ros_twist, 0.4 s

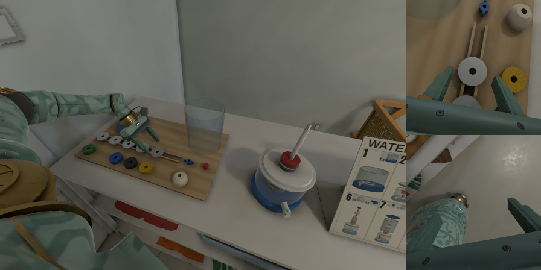R 297 -386 736, 0 0 -100, -13 -99 0, 110. L 415 508 839, 15 -54 -83, -96 -27 0, 65. Base. Head 36 42. Camera 151 49 1337, 60 44 -67, 59 -81 0

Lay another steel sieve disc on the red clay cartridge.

right_twist: {linear: {x: 0.000, y: 0.000, z: 0.000}, angular: {x: 0.00, y: 0.00, z: 0.00}}
right_gripper: {position: 0.110}
left_twist: {linear: {x: 0.011, y: -0.035, z: -0.056}, angular: {x: 0.00, y: 0.00, z: 0.00}}
left_gripper: {position: 0.065}
cmd_vel: {linear: {x: 0.000, y: 0.000}, angular: {z: 0.000}}
head: {pan: 0.00, tilt: 0.00}
